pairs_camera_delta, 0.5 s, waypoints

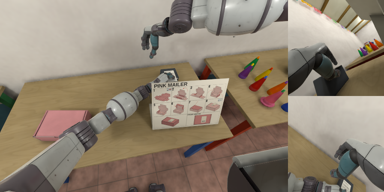R 24 -239 658, -17 55 81, -42 -79 45, 52, tips 21 22 153, 29 94 155, 6 94 154. L 200 -116 912, 71 -11 70, -41 74 53, 10, tips 22 -37 153, 23 -79 155, 8 -54 93. Base. Head -9 54. Camera 1532, 0 -58 -81

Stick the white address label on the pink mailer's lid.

R: position x=+0 y=+0 z=+0 rotation rx=+0.0 ry=+0.0 rz=+0.0 grip=+1 thumb thumb_x=+0 thumb_y=-1 thumb_z=+0 index index_x=+0 index_y=+0 index_z=+0 | L: position x=+7 y=-4 z=+3 rotation rx=+0.0 ry=-0.2 rz=+0.0 grip=+1 thumb thumb_x=+0 thumb_y=+0 thumb_z=+0 index index_x=+0 index_y=+0 index_z=+0 middle middle_x=+0 middle_y=+0 middle_z=+0 | base forward=+0 left=+0 turn_left=+0.0
